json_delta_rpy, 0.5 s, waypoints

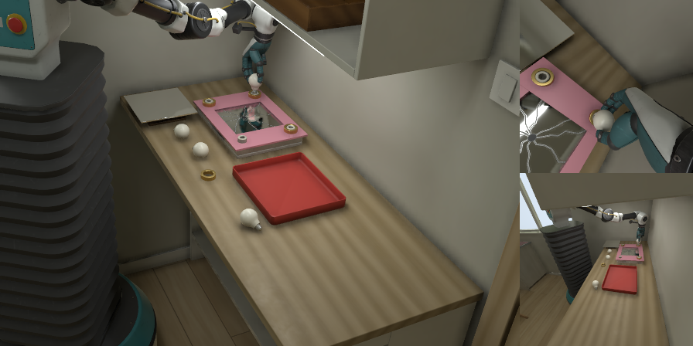R 514 -491 101, -29 -24 -93, 71 59 -38, 35, tips 15 23 124, 25 73 125, 6 73 125, -10 43 56, -22 42 51. Base. Camera -1415 -756 1033, 83 10 -55, 16 -99 6

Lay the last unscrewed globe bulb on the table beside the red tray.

{"arm": {"position": {"x": -10.3, "y": 3.5, "z": 19.3}, "rotation": {"roll": 0.0, "pitch": 0.0, "yaw": -0.1}, "grip": 0.22, "thumb": {"thumb_x": 2.4, "thumb_y": 22.4, "thumb_z": -6.4}, "index": {"index_x": -2.3, "index_y": -12.3, "index_z": -3.2}, "middle": {"middle_x": -0.1, "middle_y": -11.8, "middle_z": -4.1}, "ring": {"ring_x": -0.1, "ring_y": 0.3, "ring_z": -0.1}, "little": {"little_x": 0.7, "little_y": -0.8, "little_z": 0.7}}, "base": {"forward": -0.6, "left": -0.5, "turn_left": 0.0}}
